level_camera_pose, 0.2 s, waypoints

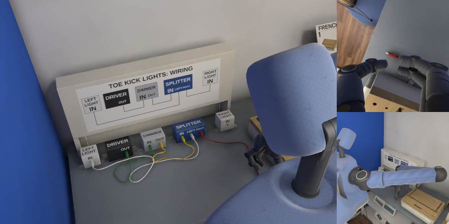R 315 974 825, 1 100 -1, -69 1 73, 23, tips 0 -24 159, 15 22 160, -15 22 160. Base. Camera 1030, -4 63 78, 100 6 0
R579744456501600499431501573023t500500500i500500500m500500500 B500500500

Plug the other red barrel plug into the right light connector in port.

R579744457501600500403501525023i500501501
